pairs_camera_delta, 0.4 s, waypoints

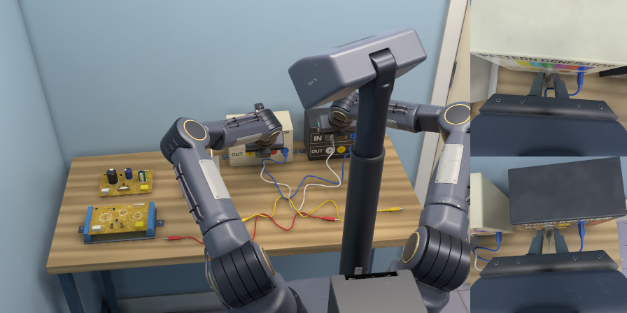R 294 -61 1778, 0 34 94, 100 -8 3, 22. L 84 -13 1799, 0 32 95, 100 -8 3, 22. Base. Camera 1165, -4 -79 -61

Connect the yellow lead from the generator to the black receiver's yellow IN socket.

R: position x=+6 y=+6 z=-52 rotation rx=+0.1 ry=+10.0 rz=+7.5 | L: position x=-3 y=+0 z=-45 rotation rx=-1.4 ry=-12.9 rz=-10.2 | base forward=+0 left=+0 turn_left=+0.0
